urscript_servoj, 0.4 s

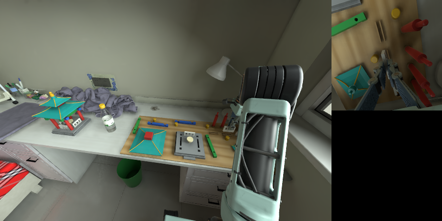R joints 6 36 -19 80 12 66 62, 567 -181 90, 0 0 -100, 100 2 0, 7. Torso joints 218. Base. Camera 7 148 589, 79 12 -60, 15 -99 0
servoj([0.1066, 0.6368, -0.3374, 1.3923, 0.2170, 1.1531, 1.0746])
rq_move(242)
set_torso([0.218])
set_base([0.000, 0.000, 0.0000])

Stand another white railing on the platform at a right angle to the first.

servoj([0.0531, 0.5192, -0.3079, 1.4902, 0.1406, 1.1418, 0.9376])
rq_move(254)
